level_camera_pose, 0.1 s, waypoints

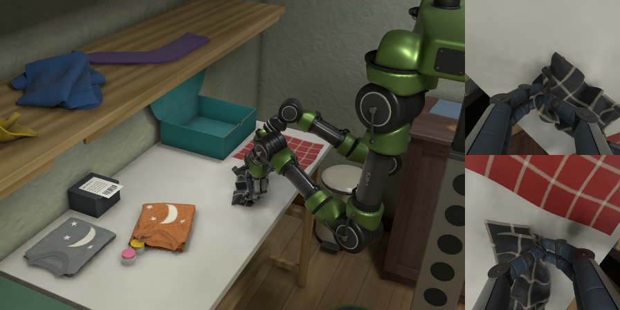R 142 1006 1681, 0 100 0, 100 0 2, 0, tips 0 -5 142, 12 8 145, -12 8 145. L 95 1000 1510, -3 100 7, -44 -7 90, 0, tips 0 4 141, 12 -7 144, -12 -7 144. Base. Camera 1040, 1 49 87, 100 -3 0
R535752670500600500600500502000t500500500i500500500m500500500 L524750628497600507456493590000t500500500i500500500m500500500 B500500500

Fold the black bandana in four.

R527738674500600500600500502000t500514493i500486494m500486494 L514738628497600507456493590000t500488494i500512495m500512495 B500499500
